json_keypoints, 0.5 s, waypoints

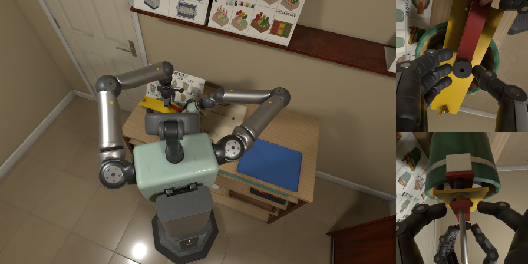R 501 -114 249, 39 58 -71, -83 56 0, 38, tips 0 -29 129, 23 101 131, 0 27 131, -23 101 131. L 551 -42 293, 3 -1 -100, -93 38 -3, 27, tips 0 23 145, 23 -21 146, 0 -21 146, -23 -21 146. Base. Camera -310 22 1327, 51 -15 -85, -24 -97 3
{"right": {"points": [454.0, -183.4, 334.7, 525.4, -130.4, 248.9, 477.1, -97.5, 249.0], "thumb": [0.0, -29.0, 129.2], "index": [23.0, 100.5, 131.1], "middle": [0.0, 27.0, 130.6], "ring": [-23.0, 100.6, 131.0]}, "left": {"points": [547.6, -40.5, 413.3, 529.6, -33.3, 292.5, 573.2, -50.9, 294.1], "thumb": [0.0, 23.3, 144.9], "index": [23.0, -21.4, 146.5], "middle": [0.0, -21.4, 146.5], "ring": [-23.0, -21.4, 146.5]}, "base": [0.0, 0.0, 0.000]}

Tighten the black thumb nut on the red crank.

{"right": {"points": [457.9, -185.1, 334.7, 524.6, -128.2, 248.9, 481.7, -100.7, 249.0], "thumb": [0.0, -24.0, 129.2], "index": [23.0, 102.6, 129.9], "middle": [0.0, 22.1, 130.6], "ring": [-23.0, 102.6, 129.0]}, "left": {"points": [549.7, -39.5, 412.7, 540.7, -33.9, 292.3, 564.8, -49.8, 293.2], "thumb": [0.0, 12.7, 142.0], "index": [23.0, -15.8, 145.3], "middle": [0.0, -15.1, 144.6], "ring": [-23.0, -15.8, 145.3]}, "base": [0.2, -0.7, 0.001]}
